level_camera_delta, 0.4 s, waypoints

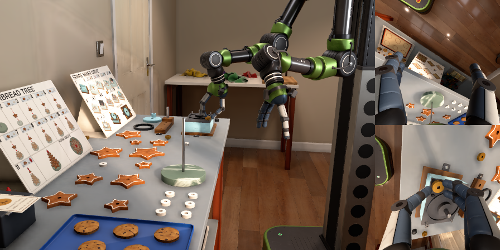R 97 361 1603, -31 95 -6, -93 -31 -19, 20, tips 0 -19 145, 12 18 147, -12 18 146. L 287 319 1207, 0 100 0, 35 0 -94, 126, tips 0 75 145, 12 -74 147, -12 -74 147. Base. Camera 1302, 0 25 97, 100 -1 0

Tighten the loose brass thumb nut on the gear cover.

R497500505501372499501t500501500i500500500m500500500 L500500500500500500500m500500500 B500500500
